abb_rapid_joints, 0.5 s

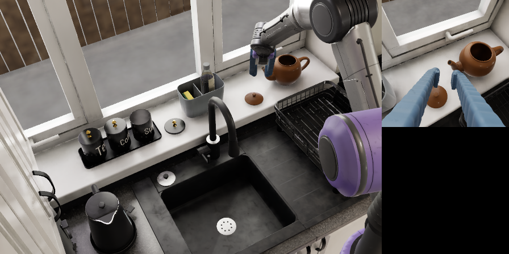R joints 3 37 99 -54 21 -101, 934 -171 168, 48 -32 -82, -57 -82 -1, 31. Torso joints 366. Camera -237 663 1364, 63 -26 -73, -45 -89 -7
MoveAbsJ [3.2,36.7,99.2,-54.0,21.2,-101.4], vmax, fine, tool0;
g_MoveTo 31.4;
Set_torso [366.0];

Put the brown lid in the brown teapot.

MoveAbsJ [-0.5,40.3,102.6,-69.8,21.8,-79.1], vmax, fine, tool0;
g_MoveTo 60.6;
